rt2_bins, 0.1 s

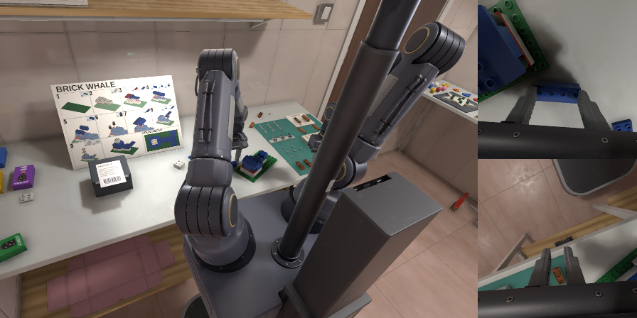R 231 -329 922, 0 0 -100, 32 95 0, 17. L 449 -79 831, 0 0 -100, 11 99 0, 56. Base. Camera -280 375 1551, 64 -44 -63, -47 -87 13

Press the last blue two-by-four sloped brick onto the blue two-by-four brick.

0 128 128 128 128 128 128 215 128 128 136 128 128 126 154 128 128 128
